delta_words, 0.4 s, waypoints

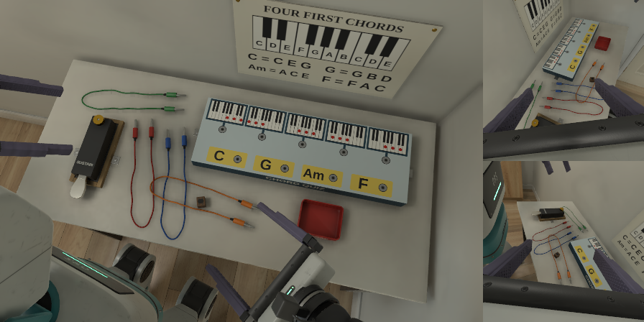R -25 660 84, -57 56 60, 65 -14 75, 128. L -382 657 322, 71 67 20, 31 -5 -95, 128. Base. Camera 994, -3 94 33, 100 3 0

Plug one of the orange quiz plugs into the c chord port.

R right 3 down 45 away 69 tipnear 7 ccw 6 tipleft 12 close 40 L right 0 B500500500
